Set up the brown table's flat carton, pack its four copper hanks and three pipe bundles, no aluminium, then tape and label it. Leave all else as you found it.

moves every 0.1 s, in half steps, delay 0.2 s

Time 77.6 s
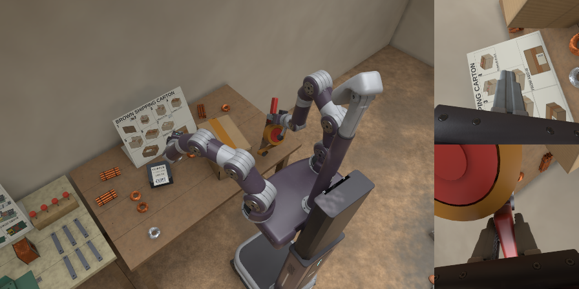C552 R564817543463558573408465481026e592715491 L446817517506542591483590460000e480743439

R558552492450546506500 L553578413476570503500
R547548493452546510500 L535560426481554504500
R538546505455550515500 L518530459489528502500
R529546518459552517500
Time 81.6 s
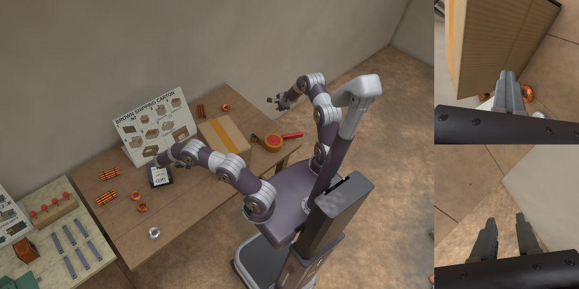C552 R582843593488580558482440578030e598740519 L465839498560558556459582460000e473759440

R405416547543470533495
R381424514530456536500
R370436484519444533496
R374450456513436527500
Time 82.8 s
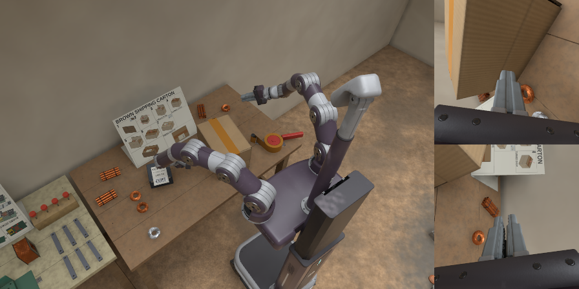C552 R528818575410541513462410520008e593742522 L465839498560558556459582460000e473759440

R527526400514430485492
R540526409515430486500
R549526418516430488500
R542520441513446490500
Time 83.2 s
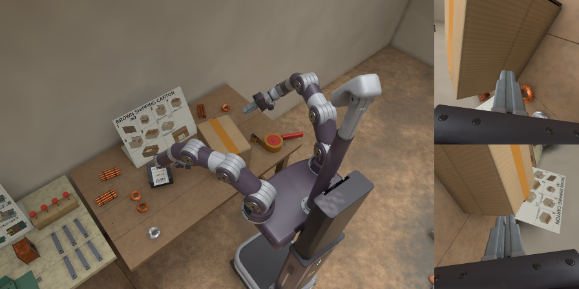C552 R530822556416550478451413493004e593743523 L465839498560558556459582460000e473759440

R520508472
R507500491501492497500
Re504528486
Re504528486
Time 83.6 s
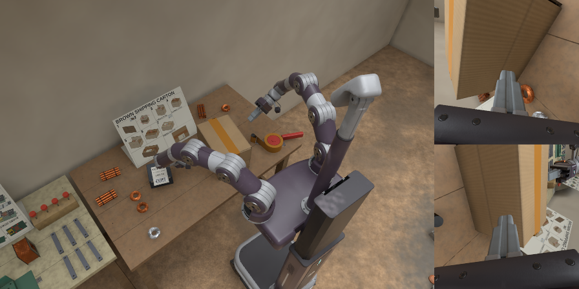C552 R537826544431557455452418468000e592744523 L465839498560558556459582460000e473759440

Re505528485
Re505528485
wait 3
R503498498
Re505526485
hold
hold
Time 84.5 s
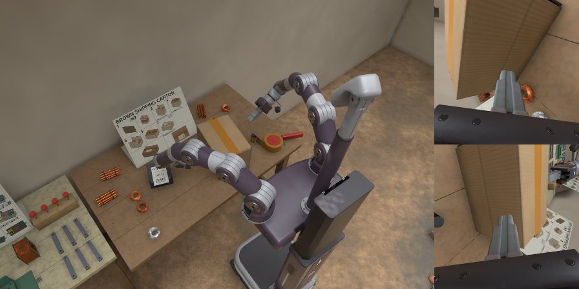C552 R538826544432557454452418468000e592744523 L465839498560558556459582460000e473759440

B500502499
B500511493
B500526482
R496498493 B501541473
B502548468
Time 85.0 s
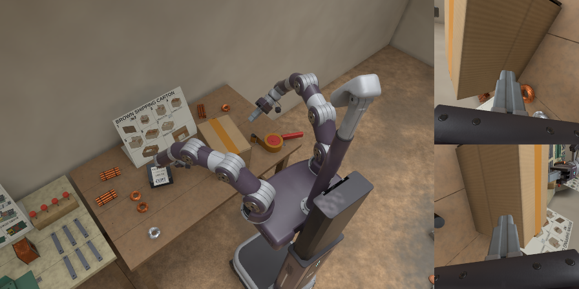C552 R538826544432557455452418469000e591744522 L464839498560558555458582460000e471759440

B501547469
B501537475
B500520486
hold
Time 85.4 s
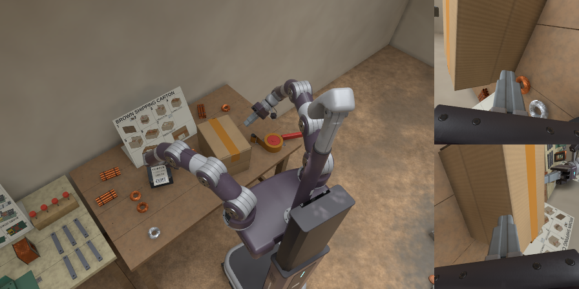C552 R531826535428558462449418473000e584744511 L453840497565557550455582464000e458759440

hold
hold
hold
hold
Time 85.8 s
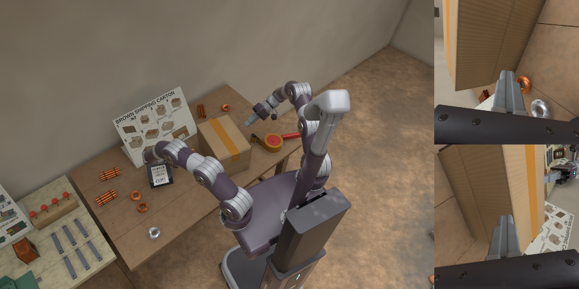C552 R533826536427557463449418474000e583744508 L454839499566558548454582465000e455758440

hold
hold
hold
hold
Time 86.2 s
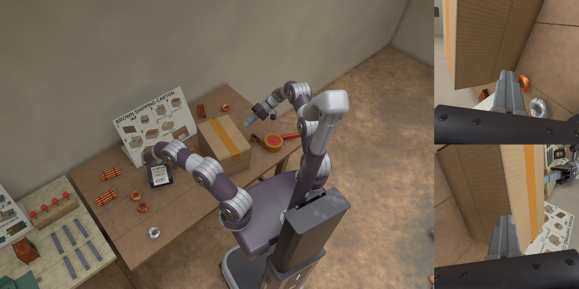C552 R531826535427557463449418474000e583744508 L453839498566557549455582465000e455759440

R501502497 L507498500500502500500
R502526499 L538498513500510500500
R503554501 L571496526503518501500
R505568504 L589494536503522501500
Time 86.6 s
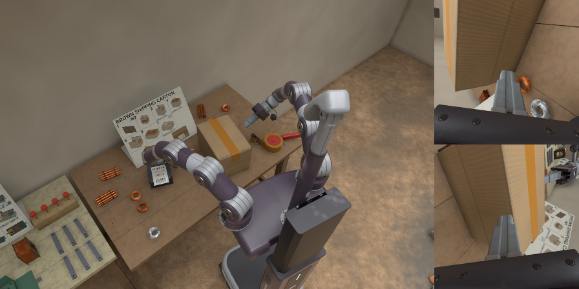C552 R532827535427557463449418474000e583744508 L455839499566558548454582465000e455759440

R505564504 L585494534500520500500
R503540501 L553496520500514500500
R501512497
hold
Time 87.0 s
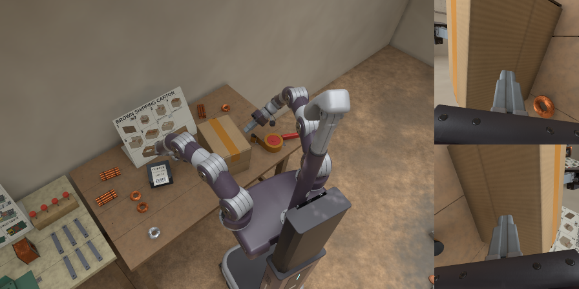C552 R532841536427557462449418474000e582754512 L472839506573558537449582473000e462757448

hold
hold
L502498499
R491508493 L510508501
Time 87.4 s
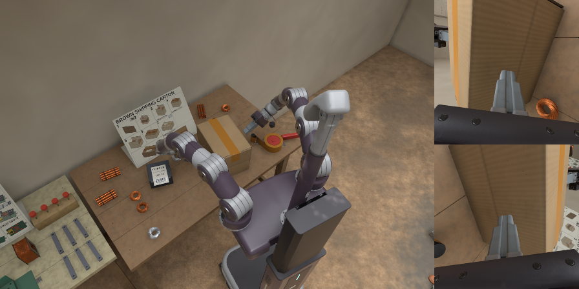C552 R532841536427557463449418474000e582755512 L472839506573557537449582474000e463757449

R474528480 L522528506
R464536475500502500500 L528536509
R468530477 L526530508
R480518486 L519516505
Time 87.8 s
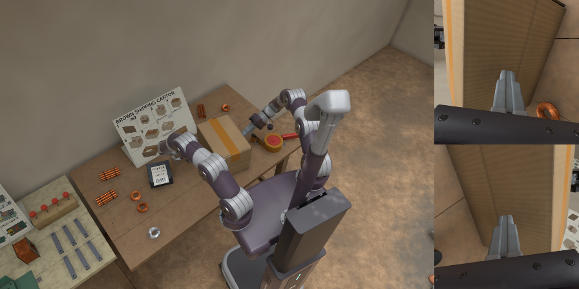C552 R528845533427557463449418474000e580757513 L475843508573557537449582474000e464759450

R493506492
L502500496
hold
hold
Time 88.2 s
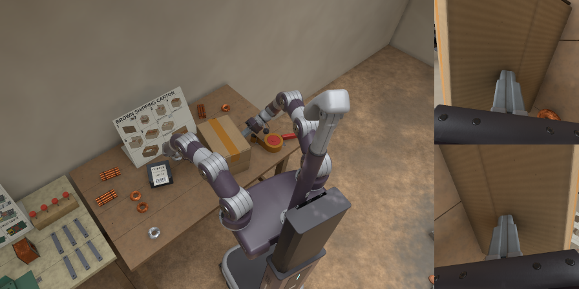C552 R525849531427557463449418474000e577759512 L478846509573557537449582474000e465762452

R499498498 L502498499
R498498497 L505498501
R494498494 L507498500
R493498492 L510498501
hold
R494498494
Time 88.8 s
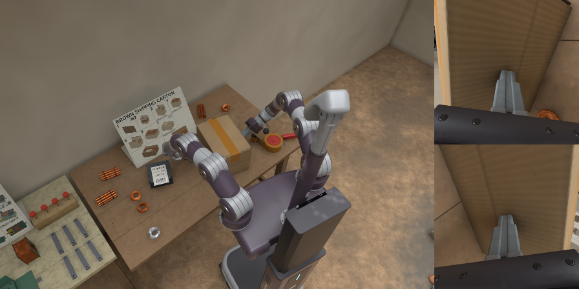C552 R525849531427557463449418474000e577759512 L478846509573557537449582474000e466762452

L507500500
hold
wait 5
R496496493499500503500 L507496500502502496500
R494482494494500513500 L508482502506502487500
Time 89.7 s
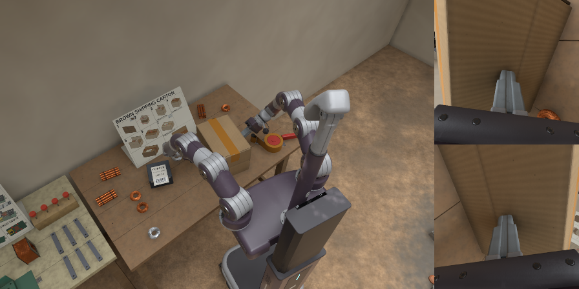C552 R524848531427558464448418474000e577759512 L478846509573558537449582474000e466762452

R494468494486498524500 L511466503512500477500
R501458497484498532500 L518456508517498469500
R507454500484500535500 L526454513517500467500
R509452504484500535500 L530452515516500465500
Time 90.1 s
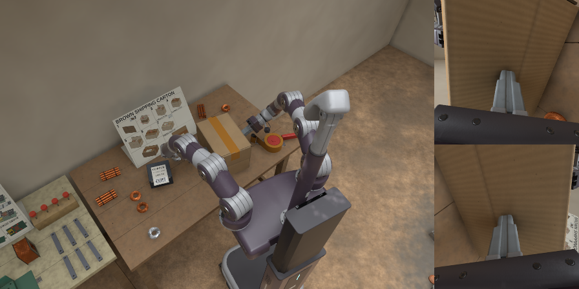C552 R524844531421547460458412479000e578760513 L479842509579547540458588479000e464763451

R509454504483498533500 L530452515516500465500
R510458506482498536500 L530456515518500464500
R512464505485500537500 L528462516519500466500
R512472505497500534500 L527470514526502478500
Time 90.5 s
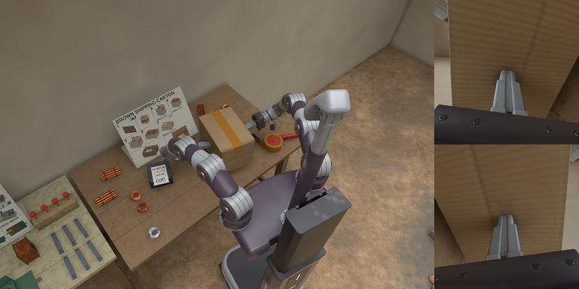C552 R528834534413521456481402490000e584766516 L483832512587521544481598490000e463768452

R512478505518498534500 L526478513537502492500
R505486501546496538500 L520486507558502512500
R498494497571498542500 L513494502577500532500
R493498492586500544500 L509498499590500542500
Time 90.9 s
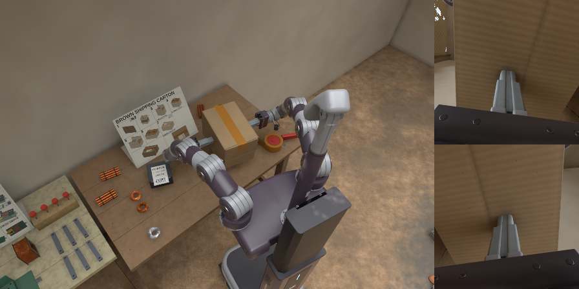C552 R531829536411501455506401485000e587774517 L487827515589501545492599513000e464774454

R493498492595498546500 L507496500594500545500
R493498492597498547500 L508496502597500547500
R493498492597498547500 L508498502597500547500
R493500492597498547500 L508496502599500546500
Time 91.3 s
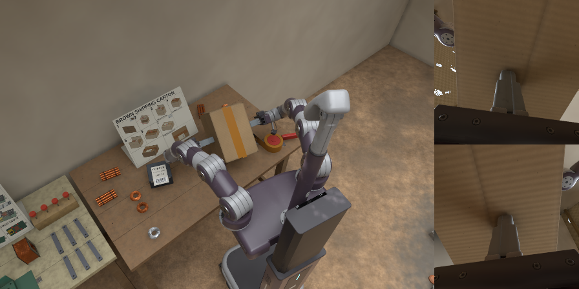C552 R532829536411500455535437431000e588776517 L488827515589500545465563569000e465776453

R494500494597498547500 L507496500599500546500
R493500492597500547500 L508496502599500546500
R493498492597500547500 L508496502597500547500
R493498492595498546500 L509496499596500545500
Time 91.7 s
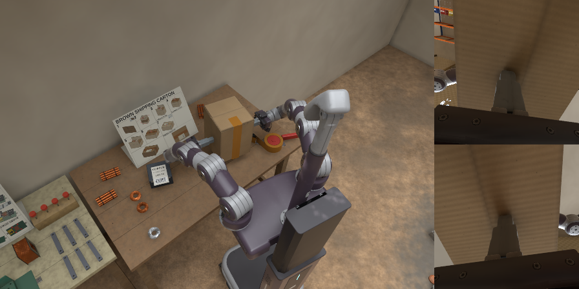C552 R532829536411500455545512411000e588778516 L488827515589500545455488589000e466777452

R494498494595498546500 L509496499595500544500
R494500494590500542500 L507496500590500542500
R492500495582500540500 L507496500582500537500
R491498493571500535500 L509496499572500532500
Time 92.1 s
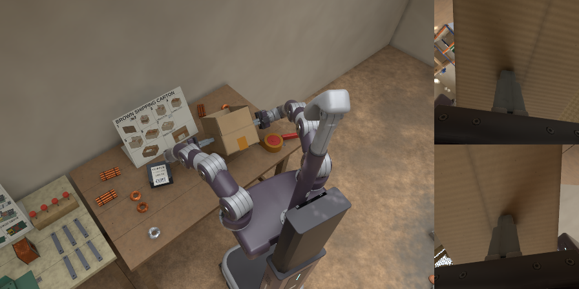C552 R532829536411499455531572438000e588779515 L488827515589501545469428562000e467779451

R494500494560500527500 L509498499558502528500
R494508494549500516500 L509506499543502530500
R495520496540500502500 L507518500527502530500
R495538496530500484500 L508536498507504531500
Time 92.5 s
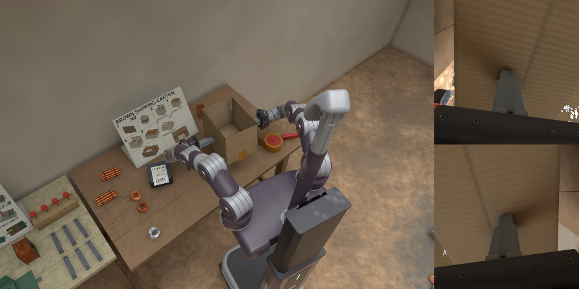C552 R532829536411501455507599489000e588780513 L488827515589502545495401513000e468780449

R495554496521500473500 L508554498491504533500
R495564496517500467500 L506564499485502534500
R496566498516500465500 L506566499484502535500
R496566498516500465500 L506566499484502535500
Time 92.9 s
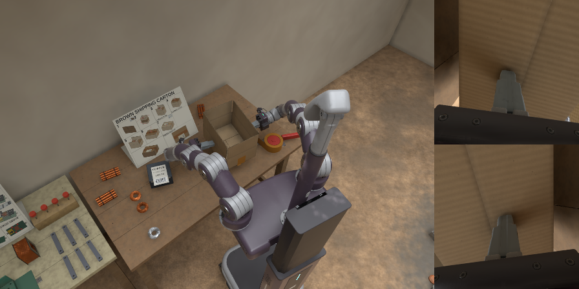C552 R532837536412517456516598508000e588778512 L487835515588518544516402508000e469779449

R498562497517500467500 L506562499484502535500
R497556495517500467500 L504554500485500534500
R497542495515502470500 L503542498487500529500
R497524495509502481500 L505524497492500518500
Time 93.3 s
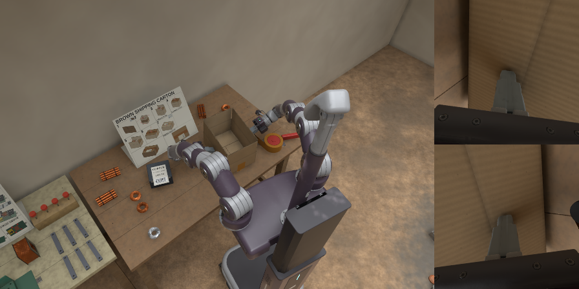C552 R532851537420544459539590520000e585777511 L487849514580544540539410520000e471778450

hold
L505500501499502503500
hold
hold
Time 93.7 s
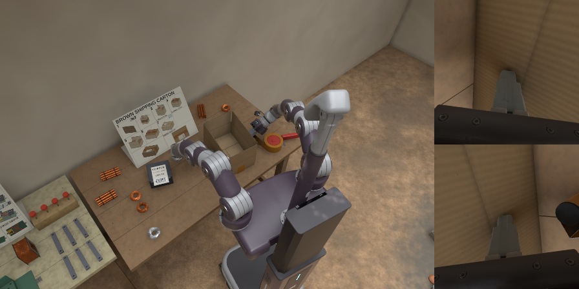C552 R533857536427558464552582526000e583773510 L487855514573557537551418526000e474775451

R517482506
R535468516499504503500
R527470526491524505500
R508478530483548510510
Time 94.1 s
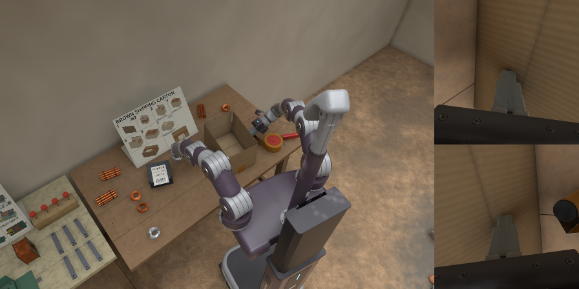C552 R534856537427558463552582526000e584773510 L487855514573558536552418526000e474775451

R499484533478560513507
R502484536478562513500
R510484541479560515500
R519484544480560517505
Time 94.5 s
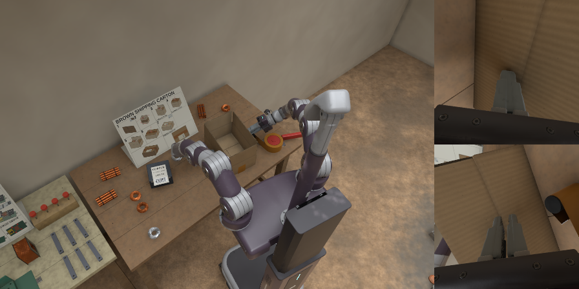C552 R537851544415550481551586501010e589769509 L487855515573558536552418526000e474775451

R528484548481562518500
R536482549482562520500
R541482550484562521500
R547482549484562521504
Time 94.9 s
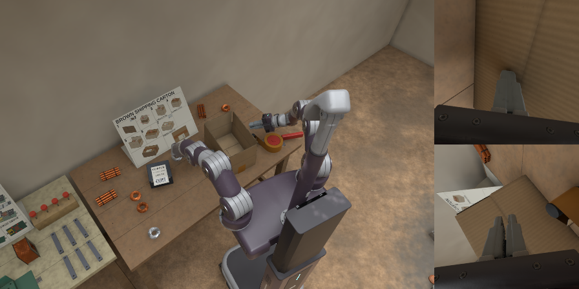C552 R540848554409539514533589468008e594767507 L487855515573558536552418526000e474775451

R553482547484562521500
R559482544487562521500
R562480538490562522500
R562480531489562520506
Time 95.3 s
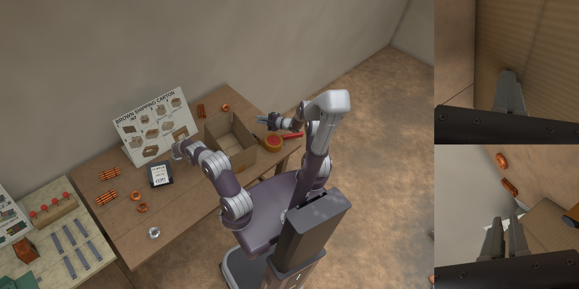C552 R552844566421529554496585448012e596765504 L487855515573558537552418526000e474775451

R561482525487562521500
R555482519486562520504
R546484510484562516500
R531488501479560515505
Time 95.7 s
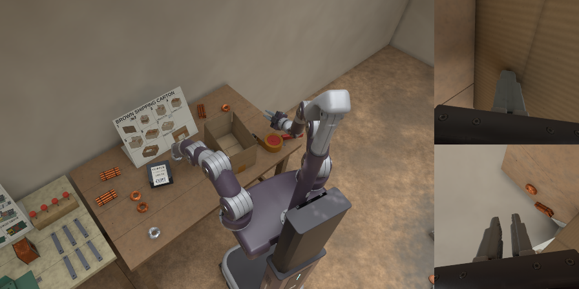C552 R565841573448526582459577450022e595762500 L487855515573558536552418526000e474775451

R492496486471544515500
R454498476463526517506
R429498474454518525500
R427496475448514530506
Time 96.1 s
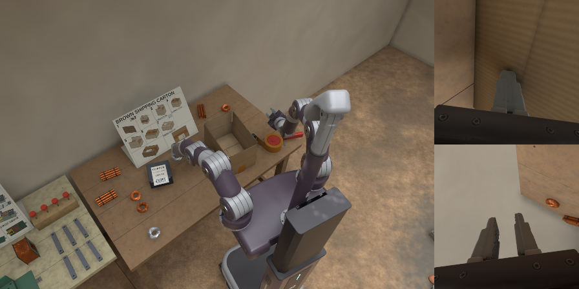C552 R568840572477538590435562457033e587754495 L487855515573558536552418526000e474775451

R461496486449522532500
R501496497450532529506
R528500504452538526500
R538500505458540523506
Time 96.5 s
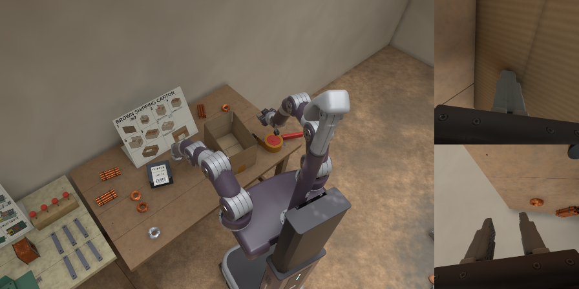C552 R558840569479563575417529452045e580743491 L487855514573558537552418526000e474775451

R533500504465538519500
R522498501469532514500
R513498499472528512507
R507496500478524510500
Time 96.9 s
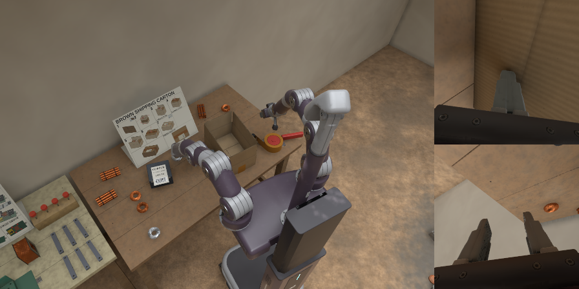C552 R564840570487580558404503473051e582739493 L487855515573558537552418526000e474775451

R503498498483518507500
R500498496490512503500
R500498496496506500500
hold
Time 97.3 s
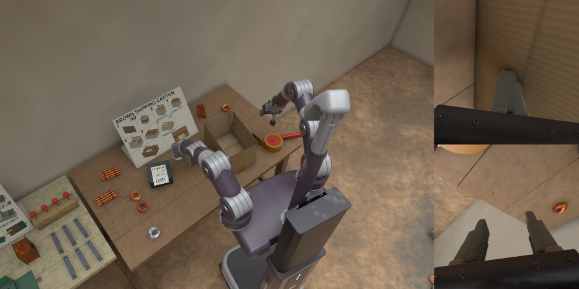C552 R565840570489587547401493489058e581734500 L487855515573558537552418526000e474775451

hold
hold
hold
R499496498484516509514 L480480489
R500496496469536514500 L460466479499496498500
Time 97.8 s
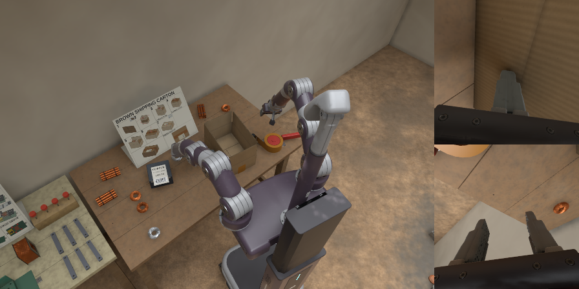C552 R565840570489588546401492491058e580732502 L487855515573558537552418526000e474775451

R501496495462546511500 L464470486494474490500
R503494494464548505500 L476484495491452480500
R504494495471550494500 L478490499488442475500
R507494496478546483500 L474490499488440475500
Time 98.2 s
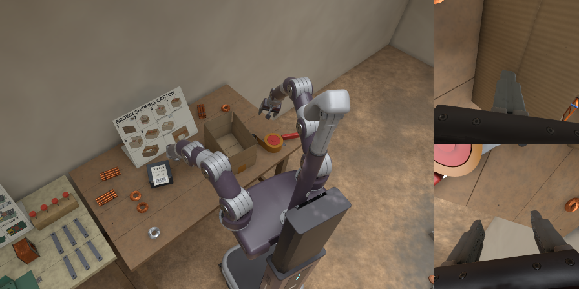C552 R565840569492595529403486519072e580733504 L481850512571555544543417534000e471771448

R506496499488530484500 L466490497490440476500
L458490492492440475500
R501498497 L451492487492438475500
L447492485495438475500
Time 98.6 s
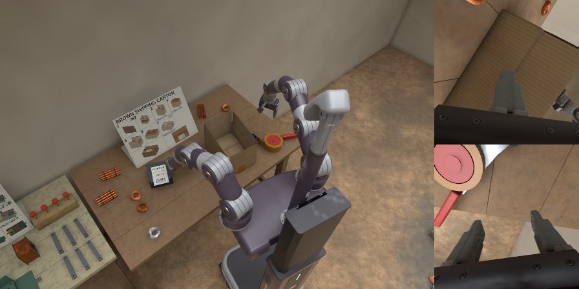C552 R566839569506598516411498545072e577738506 L475848512558548566512415551000e471767442

L441492479497438476500
L433492472498438478500
L429492465498438478500
L425492459498438478500
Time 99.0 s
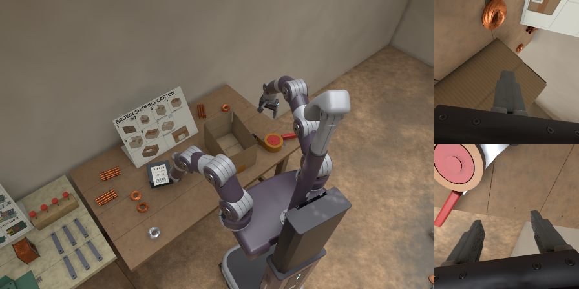C552 R566839569507598516411499545072e576738506 L462847508527541587467419549000e471763435

L422494451499436479500
L421494444499436482510e515486470
L420494436497436483508
L422494430497436483500
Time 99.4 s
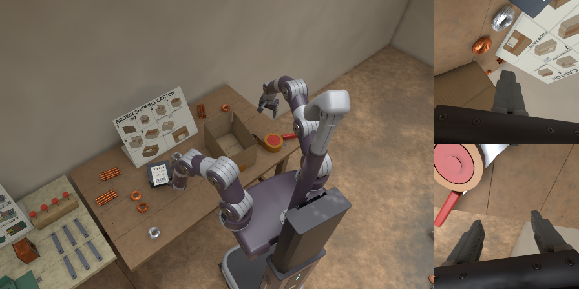C552 R566839569507598516411499545072e576738506 L445846498491540591436428526000e471760429

L423498420494434485506
L423500413492436486514
L427502408488436484500
L431506406484436481510
